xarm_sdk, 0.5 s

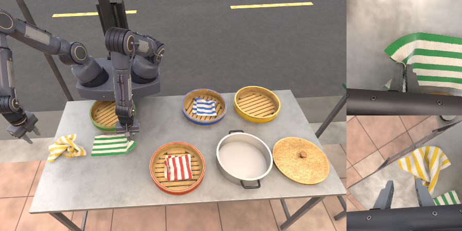R 442 -369 933, -1 0 -100, -90 45 0, 39. L 386 51 795, 0 -6 -100, 4 -100 6, 5. Base. Camera 1113 254 1796, -65 3 -76, 7 100 -2
right.set_servo_cartesian([441.9, -368.6, 932.5, 179.7, -0.4, -116.4])
right.set_gripper_position(302)
left.set_servo_cartesian([385.6, 50.8, 794.9, 176.8, 0.0, 2.3])
left.set_gripper_position(36)
base.move(0.0, 0.0, 0.0)

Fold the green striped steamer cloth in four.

right.set_servo_cartesian([441.8, -368.8, 932.5, 179.7, -0.3, -116.4])
left.set_servo_cartesian([385.7, 20.6, 821.1, 180.3, 0.0, 2.1])
left.set_gripper_position(44)
base.move(-0.1, 0.1, 0.0)
